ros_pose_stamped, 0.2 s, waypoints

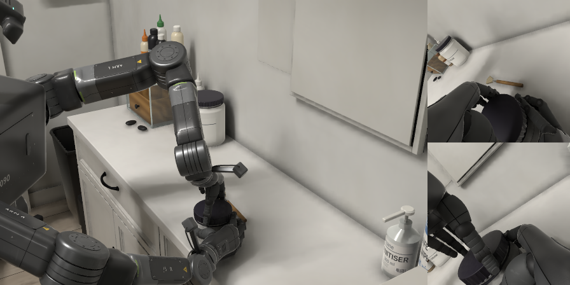R 501 201 48, -47 86 -20, 87 49 9, 96, tips 12 -13 122, 23 101 126, 5 99 126, -13 97 122, -28 104 102. L 498 200 87, 0 0 -100, -2 -100 0, 89, tips 9 1 125, 23 -103 125, 6 -104 126, -13 -102 122, -28 -101 104. Camera 780 -892 811, -22 87 -43, 97 24 -1
right_pose: {position: {x: 0.5008, y: 0.2009, z: 0.0476}, orientation: {x: -0.366, y: -0.684, z: -0.348, w: 0.527}}
right_gripper: {position: 0.0960}
right_thumb: {thumb_x: 0.0125, thumb_y: -0.0126, thumb_z: 0.1224}
right_index: {index_x: 0.0230, index_y: 0.1007, index_z: 0.1259}
right_middle: {middle_x: 0.0045, middle_y: 0.0989, middle_z: 0.1256}
right_ring: {ring_x: -0.0126, ring_y: 0.0970, ring_z: 0.1219}
right_little: {little_x: -0.0284, little_y: 0.1044, little_z: 0.1016}
left_pose: {position: {x: 0.4980, y: 0.1999, z: 0.0865}, orientation: {x: -1.000, y: 0.008, z: -0.002, w: 0.001}}
left_gripper: {position: 0.0892}
left_thumb: {thumb_x: 0.0094, thumb_y: 0.0006, thumb_z: 0.1253}
left_index: {index_x: 0.0233, index_y: -0.1035, index_z: 0.1250}
left_middle: {middle_x: 0.0062, middle_y: -0.1038, middle_z: 0.1257}
left_ring: {ring_x: -0.0128, ring_y: -0.1018, ring_z: 0.1219}
left_little: {little_x: -0.0277, little_y: -0.1005, little_z: 0.1038}

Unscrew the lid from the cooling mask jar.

right_pose: {position: {x: 0.5017, y: 0.1983, z: 0.0454}, orientation: {x: -0.362, y: -0.684, z: -0.355, w: 0.525}}
right_gripper: {position: 0.0824}
right_thumb: {thumb_x: 0.0095, thumb_y: 0.0456, thumb_z: 0.1204}
right_index: {index_x: 0.0202, index_y: 0.0738, index_z: 0.1288}
right_middle: {middle_x: 0.0069, middle_y: 0.0844, middle_z: 0.1257}
right_ring: {ring_x: -0.0127, ring_y: 0.0958, ring_z: 0.1219}
left_pose: {position: {x: 0.4975, y: 0.2019, z: 0.0863}, orientation: {x: -0.981, y: -0.196, z: -0.001, w: 0.001}}
left_gripper: {position: 0.0743}
left_thumb: {thumb_x: 0.0165, thumb_y: -0.0514, thumb_z: 0.1192}
left_index: {index_x: 0.0210, index_y: -0.0733, index_z: 0.1289}
left_middle: {middle_x: 0.0045, middle_y: -0.0872, middle_z: 0.1255}
left_ring: {ring_x: -0.0128, ring_y: -0.1019, ring_z: 0.1219}
